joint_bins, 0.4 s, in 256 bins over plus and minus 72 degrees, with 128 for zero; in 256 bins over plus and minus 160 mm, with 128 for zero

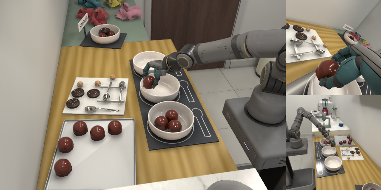R joints -63 37 -87 127 34 11 30, 471 -170 103, 29 -6 -96, 40 -90 17, 41, tips 13 8 105, 18 62 105, 3 61 105. Torso joints 488. Base. Camera 625 615 697, -13 -76 -64, -99 16 0

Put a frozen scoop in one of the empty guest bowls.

147 129 151 131 133 112 130 83 128 128 128 128 128 128 128 128 128 128 128 128 128
